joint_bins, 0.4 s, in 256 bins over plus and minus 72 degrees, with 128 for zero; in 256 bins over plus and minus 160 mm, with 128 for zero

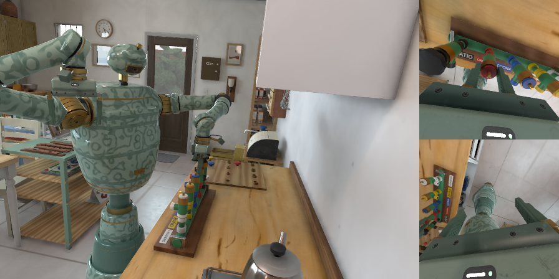R joints 150 75 -102 127 -115 154 -156, 252 -331 442, 0 0 -100, -50 -87 0, 110. L joints 104 41 -109 122 118 -91 137, 370 155 188, 0 0 -100, 51 -86 0, 36. Torso joints 445. Base. Camera 999 -735 619, -53 80 -26, 82 57 8

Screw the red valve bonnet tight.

126 129 128 129 129 126 130 255 116 130 140 127 127 117 51 71 131 128 128 128
